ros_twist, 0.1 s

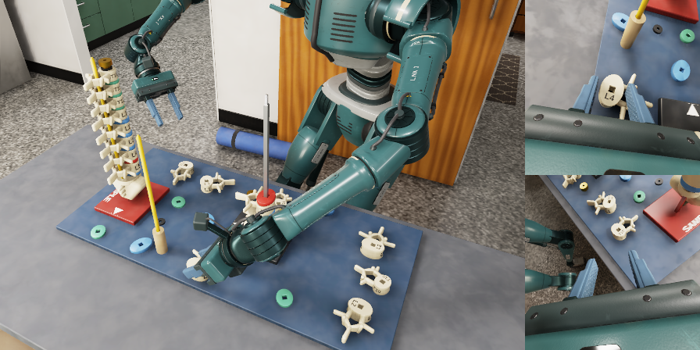R 480 -202 118, 0 72 -69, 100 1 0, 48. L 639 227 43, 31 -64 -70, -90 -44 1, 43. Base. Camera 862 756 701, -46 -64 -61, -81 59 0

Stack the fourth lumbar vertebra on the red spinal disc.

right_twist: {linear: {x: 0.000, y: 0.000, z: 0.000}, angular: {x: 0.00, y: 0.00, z: 0.00}}
right_gripper: {position: 0.048}
left_twist: {linear: {x: 0.000, y: -0.003, z: -0.001}, angular: {x: 0.00, y: 0.00, z: 0.00}}
left_gripper: {position: 0.026}
cmd_vel: {linear: {x: 0.000, y: 0.000}, angular: {z: 0.00}}
